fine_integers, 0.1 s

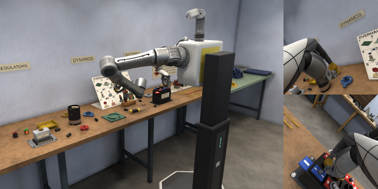R 596 -305 965, 0 0 -100, -97 -26 0, 9, tips 16 32 134, 17 67 135, 7 48 72, -11 44 64. L 540 326 1041, 66 12 -74, -63 -45 -63, 9, tips 16 -34 134, 16 -68 135, 7 -49 68, -11 -47 60. Base. Camera -812 1321 1538, 70 -65 -30, -68 -73 1
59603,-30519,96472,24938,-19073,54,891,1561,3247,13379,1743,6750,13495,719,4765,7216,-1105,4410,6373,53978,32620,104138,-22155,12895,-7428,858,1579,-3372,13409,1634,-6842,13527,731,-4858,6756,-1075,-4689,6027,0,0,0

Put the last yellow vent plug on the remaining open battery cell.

59609,-30724,96480,18999,-25063,40,0,1743,5135,12778,1995,4839,12812,719,4765,6916,-1103,4460,6175,53956,32558,104171,-22148,12892,-7423,0,1679,-5273,12809,1950,-4790,12825,728,-4817,6809,-1073,-4615,6061,-3,-4,1
